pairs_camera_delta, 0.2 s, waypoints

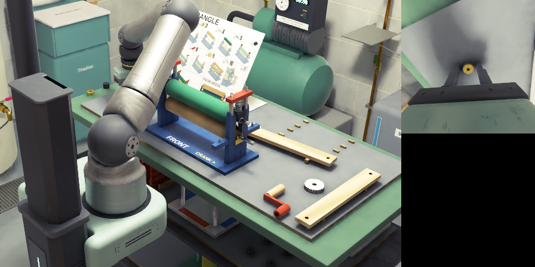R -220 -109 1949, -2 87 50, 87 -23 43, 42. Base. Camera 904, 2 -87 -50

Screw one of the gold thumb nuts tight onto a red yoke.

position x=+0 y=+0 z=+0 grip=-34 | base forward=+0 left=+0 turn_left=+0.0
